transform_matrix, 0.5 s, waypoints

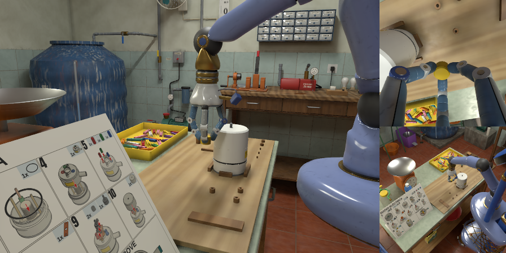R 438 230 150, 0 0 -100, 51 86 0, 22, tips 0 -20 145, 15 9 145, -16 9 145. Base. Camera 3 851 371, 60 -76 -25, -78 -62 1
matrix: -0.863 0.505 0.002 0.438 0.505 0.863 -0.003 0.230 -0.003 -0.001 -1.000 0.150; gripper: 0.022; thumb: 0.000 -0.020 0.145; index: 0.015 0.009 0.145; middle: -0.016 0.009 0.145
base: 0.000 0.000 0.000

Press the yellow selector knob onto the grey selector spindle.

matrix: -0.862 0.507 0.003 0.431 0.507 0.862 -0.015 0.125 -0.010 -0.011 -1.000 0.198; gripper: 0.007; thumb: 0.000 -0.009 0.140; index: 0.000 0.000 0.137; middle: -0.001 0.001 0.137
